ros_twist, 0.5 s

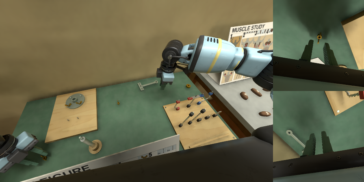R 543 -218 101, 0 0 -100, -98 21 0, 17. L 312 376 29, -18 -20 -96, 77 -64 -1, 28. Base. Head -10 52. Camera 202 -13 531, 61 -11 -79, -17 -98 0

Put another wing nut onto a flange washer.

right_twist: {linear: {x: 0.000, y: 0.000, z: 0.000}, angular: {x: 0.00, y: 0.00, z: 0.00}}
right_gripper: {position: 0.017}
left_twist: {linear: {x: 0.000, y: 0.000, z: -0.024}, angular: {x: 0.00, y: 0.00, z: 0.00}}
left_gripper: {position: 0.028}
cmd_vel: {linear: {x: 0.000, y: 0.000}, angular: {z: 0.000}}
head: {pan: 0.00, tilt: 0.00}
